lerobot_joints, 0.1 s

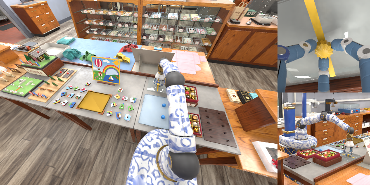R joints -14 62 -5 53 5 65 -38, 671 124 25, 0 -1 -100, 68 73 0, 26, tips 0 -21 147, 19 11 147, -17 10 147. Torso joints 525. Base. Camera 12 168 714, 59 14 -80, 23 -97 0
{"j1.pos": -14.1, "j2.pos": 62.4, "j3.pos": -5.4, "j4.pos": 53.0, "j5.pos": 4.8, "j6.pos": 64.7, "j7.pos": -37.7, "grip.pos": 18, "thumb_x.pos": 0.0, "thumb_y.pos": -21.2, "thumb_z.pos": 146.9, "index_x.pos": 19.0, "index_y.pos": 10.9, "index_z.pos": 146.5, "middle_x.pos": -17.1, "middle_y.pos": 9.7, "middle_z.pos": 147.0, "t1.pos": 525.2, "forward.pos": 0.0, "left.pos": 0.0, "turn_left.pos": 0.0}

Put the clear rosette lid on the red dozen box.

{"j1.pos": -14.0, "j2.pos": 62.6, "j3.pos": -5.4, "j4.pos": 52.8, "j5.pos": 4.8, "j6.pos": 64.8, "j7.pos": -37.7, "grip.pos": 7, "thumb_x.pos": 0.0, "thumb_y.pos": -16.3, "thumb_z.pos": 145.3, "index_x.pos": 14.6, "index_y.pos": 8.7, "index_z.pos": 144.9, "middle_x.pos": -10.7, "middle_y.pos": 6.5, "middle_z.pos": 144.4, "t1.pos": 525.1, "forward.pos": -0.1, "left.pos": -0.2, "turn_left.pos": 0.0}
